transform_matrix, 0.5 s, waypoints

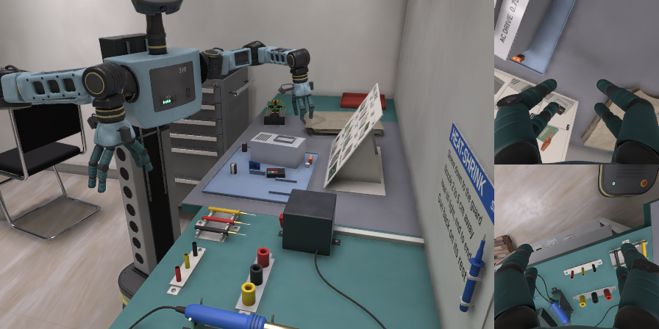R 379 -424 219, 0 0 -100, 0 100 0, 112, tips 19 -66 131, 19 66 131, -19 66 131, -19 -66 131. L 390 425 148, 9 10 -99, -76 65 0, 51, tips 19 34 131, 19 -33 131, -19 -34 131, -19 34 131. Base. Camera 1098 -873 602, -55 72 -42, 80 60 -2
right matrix: -1.000 0.000 -0.001 0.379 0.000 1.000 0.000 -0.424 0.001 0.000 -1.000 0.219; gripper: 0.112; thumb: 0.019 -0.066 0.131; index: 0.019 0.066 0.131; middle: -0.019 0.066 0.131; ring: -0.019 -0.066 0.131
left matrix: -0.646 -0.759 0.086 0.390 -0.752 0.651 0.103 0.425 -0.134 0.002 -0.991 0.148; gripper: 0.051; thumb: 0.019 0.034 0.131; index: 0.019 -0.033 0.131; middle: -0.019 -0.034 0.131; ring: -0.019 0.034 0.131
base: 0.000 0.000 0.000

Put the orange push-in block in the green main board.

right matrix: -1.000 0.000 -0.001 0.380 0.000 1.000 0.001 -0.424 0.001 0.001 -1.000 0.219
left matrix: -0.889 -0.441 0.121 0.495 -0.437 0.898 0.059 0.331 -0.135 0.000 -0.991 0.114; thumb: 0.019 0.033 0.131; index: 0.019 -0.034 0.131
